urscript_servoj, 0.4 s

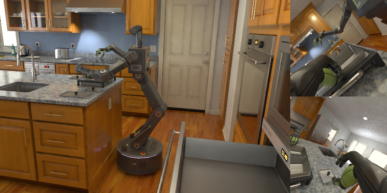R joints 53 52 -17 74 109 -72 -40, 575 -325 1162, 27 52 -81, 58 58 57, 39, tips 15 20 125, 24 74 126, 6 74 125, -10 40 66, -22 39 60. L joints 50 46 -45 81 122 -81 -79, 471 171 994, -2 -44 -90, 14 89 -43, 0, tips 16 -42 123, 22 -55 126, 5 -53 125, -12 -53 121, -27 -49 108. Torso joints 471. Base. Camera -519 2397 1487, 19 -95 -27, -98 -20 2
servoj([0.9310, 0.9064, -0.2982, 1.2850, 1.8983, -1.2651, -0.7067]) # right
rq_move(152) # right
set_thumb([0.015, 0.020, 0.125]) # right
set_index([0.024, 0.074, 0.126]) # right
set_middle([0.006, 0.074, 0.125]) # right
set_ring([-0.010, 0.040, 0.066]) # right
set_little([-0.022, 0.039, 0.060]) # right
servoj([0.8805, 0.8089, -0.7889, 1.4067, 2.1339, -1.4064, -1.3740]) # left
rq_move(255) # left
set_thumb([0.016, -0.042, 0.123]) # left
set_index([0.022, -0.055, 0.126]) # left
set_middle([0.005, -0.053, 0.125]) # left
set_ring([-0.012, -0.053, 0.121]) # left
set_little([-0.027, -0.049, 0.108]) # left
set_torso([0.471])
set_base([0.000, 0.000, 0.0000])

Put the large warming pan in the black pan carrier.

servoj([0.9621, 0.7761, -0.4701, 1.3463, 1.5543, -1.0157, -0.5974]) # right
rq_move(139) # right
set_thumb([0.015, 0.018, 0.125]) # right
set_index([0.024, 0.076, 0.126]) # right
set_middle([0.006, 0.077, 0.125]) # right
set_ring([-0.010, 0.041, 0.066]) # right
set_little([-0.021, 0.039, 0.059]) # right
servoj([0.8845, 0.8104, -0.7925, 1.4122, 2.1279, -1.4066, -1.3640]) # left
rq_move(211) # left
set_thumb([0.015, -0.031, 0.123]) # left
set_index([0.021, -0.065, 0.125]) # left
set_middle([0.005, -0.065, 0.125]) # left
set_ring([-0.012, -0.064, 0.122]) # left
set_little([-0.028, -0.062, 0.109]) # left
